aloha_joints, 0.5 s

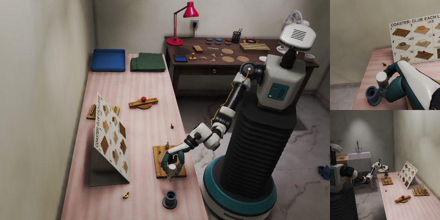R joints 48 12 74 -20 -68 92, 714 -407 135, 70 12 -70, 16 -99 -1, 26, tips 15 26 124, 23 67 126, 5 68 125, -10 43 56, -22 42 51. Torso joints 249. Base. Camera 1498 -254 1079, -77 -21 -61, -32 94 8
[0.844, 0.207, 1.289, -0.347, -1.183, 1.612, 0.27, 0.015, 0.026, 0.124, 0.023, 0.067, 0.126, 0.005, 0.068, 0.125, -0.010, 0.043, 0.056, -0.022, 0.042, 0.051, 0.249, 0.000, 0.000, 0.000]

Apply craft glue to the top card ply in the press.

[0.893, 0.169, 1.200, -0.375, -1.135, 1.607, 0.12, 0.015, 0.037, 0.121, 0.023, 0.060, 0.124, 0.006, 0.062, 0.123, -0.011, 0.043, 0.056, -0.021, 0.041, 0.051, 0.249, 0.000, 0.000, 0.000]
